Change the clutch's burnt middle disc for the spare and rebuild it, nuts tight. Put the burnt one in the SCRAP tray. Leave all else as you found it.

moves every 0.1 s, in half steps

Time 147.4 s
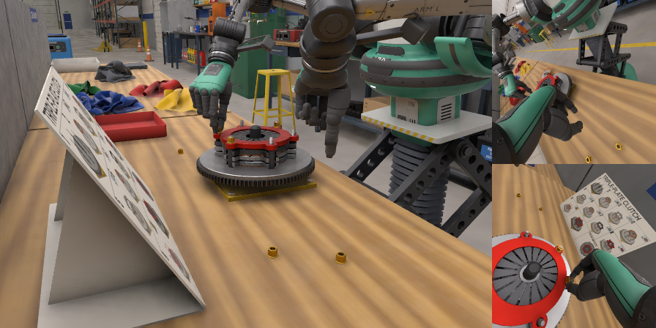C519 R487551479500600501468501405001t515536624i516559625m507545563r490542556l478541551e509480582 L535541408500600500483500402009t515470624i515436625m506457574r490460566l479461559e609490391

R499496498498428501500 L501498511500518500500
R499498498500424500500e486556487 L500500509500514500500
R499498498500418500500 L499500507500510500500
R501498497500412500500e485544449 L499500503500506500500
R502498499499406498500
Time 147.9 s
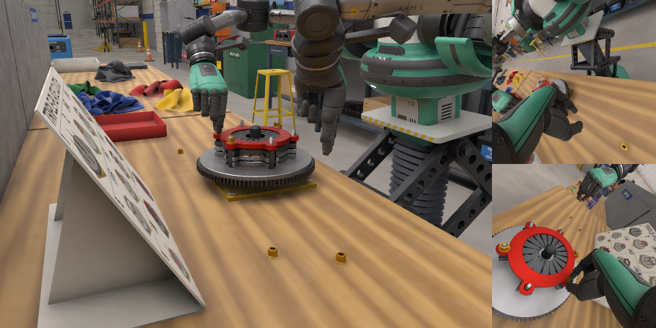C519 R487551478499600500538500408001t517536625i516559625m507545563r489543556l478542551e506493576 L535541410500600500471500404009t515470624i515436625m506457574r490460566l479461559e606490392

R502498499500400500500e490526412
R502498499500398500500
R504498498500394500500
R504498500503392501500t499514495r500501500e516504377
R504500500503390501500 Le501492502
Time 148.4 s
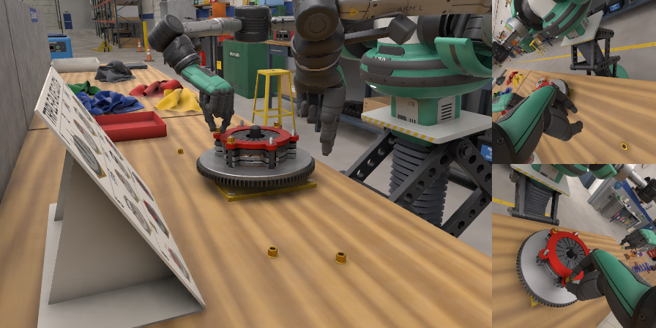C519 R487551478500600498597500476001t517537624i516559625m507545563r489543556l478542551e506499550 L535541410500600500471500404009t515470624i515436625m506457574r490460566l479461559e606490392

R504500500503390501500
R505498502503396501500e541488400
R505498502504404503500e541466420
R504498503504420503500e534460445
R502498504504454503500
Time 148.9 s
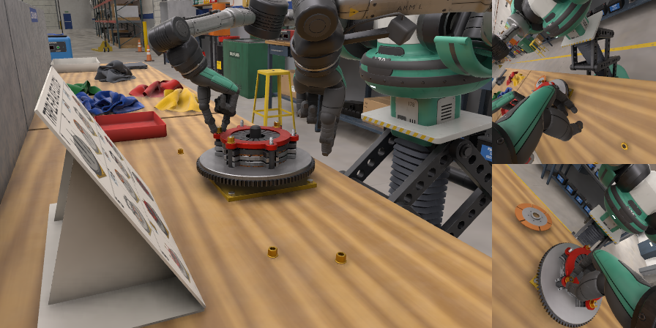C519 R487551478501600499580500560001t516536624i516559625m507545563r490543556l478542551e515493528 L535541410500600500471500404009t515470624i515436625m506457574r490460566l479461559e606489392

R502498504
R502498504503496501500
L501498502
hold
Rt500510497i502491497
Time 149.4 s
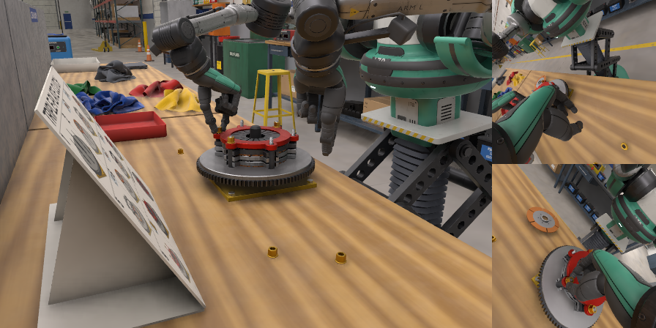C519 R487551478500600499576500566001t515536624i516559625m507545563r490543556l478542551e516493527 L535541410500600500471500404009t515470624i515436625m506457574r490460566l479461559e606489392

R501498502501502502500t500502499i500498499
R501498502501506502500t500499500i500501500
R501498502500516500500t500499500i499502500
R501500502502534499500t500499500i500502500
R498500501502566499500t500498500i499503500
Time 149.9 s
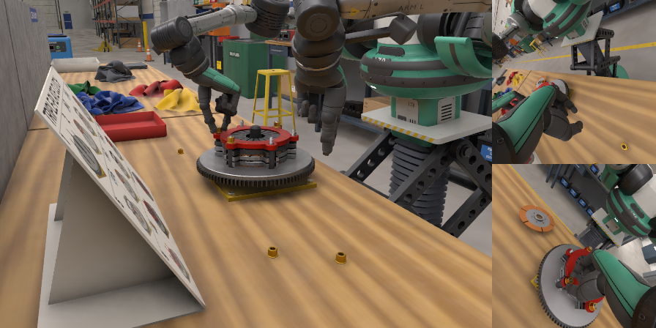C519 R487551478500600500584500555005t515533625i515561625m507545563r490543556l478542551e515493528 L535541410500600500471500404009t515470624i515436625m506457574r490460566l479461559e606489392

R496500502500594500500t501497500i500503500
R497498504500606500500
R499496503500608500500t500498500i500501500m500498503r500498503l500499503
R501496502499608498500m500498505r500499503
R500496500499608498500m499499508r500498506l501498506
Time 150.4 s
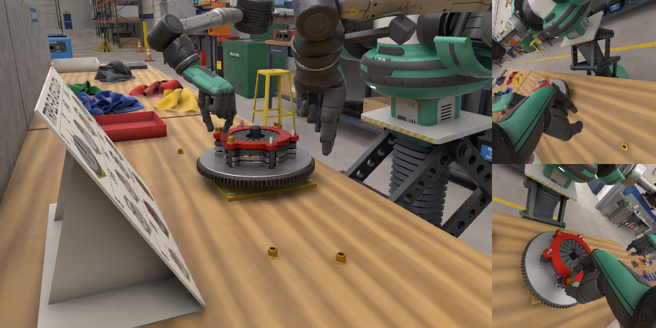C519 R487551479499600501594501467009t516530625i515564625m507543565r490542558l478541553e506492552 L535541410500600500471500404009t515470624i515436625m506457574r490460566l479461559e606489392

R500496500499606498500l501499503
R500496500498604501500m500500504
R501496502498602501500m500500502r500500502l500500502
R501498502498600501500m500500502r500500502e519444567
R500498500498596501500m500500502
